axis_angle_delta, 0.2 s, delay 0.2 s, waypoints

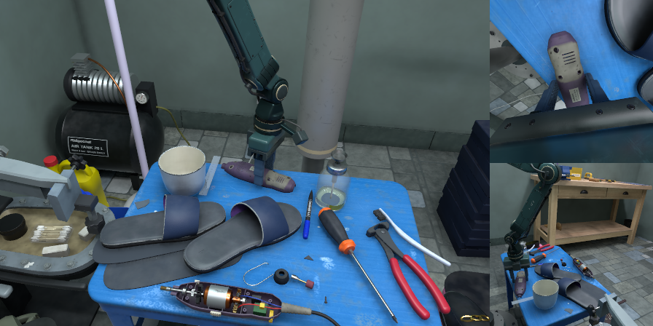R 186 -126 17, 12 -4 -99, 95 -30 12, 52. Camera 894 -66 624, -77 -12 -63, -15 99 0

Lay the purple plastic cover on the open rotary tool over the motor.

position: 0.3 0.0 4.1; rotation: 0.05 -0.18 -0.98 0.3; gripper: 4.8
